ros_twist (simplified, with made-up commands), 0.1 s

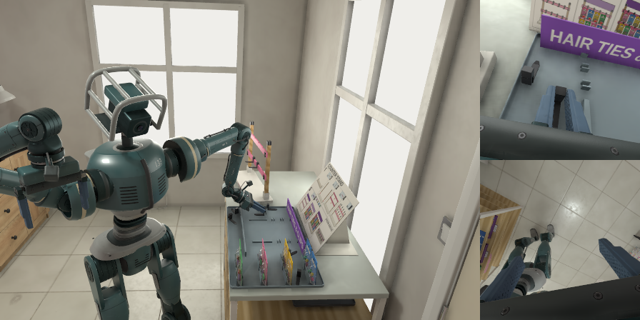R 333 -338 509, 1 0 -100, 0 -100 0, 110. L 137 638 39, 58 62 -53, 73 -68 -1, 16. Base. Camera 1091 -533 933, -64 67 -38, 71 70 3

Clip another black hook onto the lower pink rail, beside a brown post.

right_twist: {linear: {x: 0.000, y: 0.000, z: 0.000}, angular: {x: 0.00, y: 0.00, z: 0.00}}
right_gripper: {position: 0.110}
left_twist: {linear: {x: 0.000, y: 0.000, z: 0.000}, angular: {x: 0.00, y: 0.00, z: 0.00}}
left_gripper: {position: 0.000}
cmd_vel: {linear: {x: 0.000, y: 0.000}, angular: {z: 0.00}}
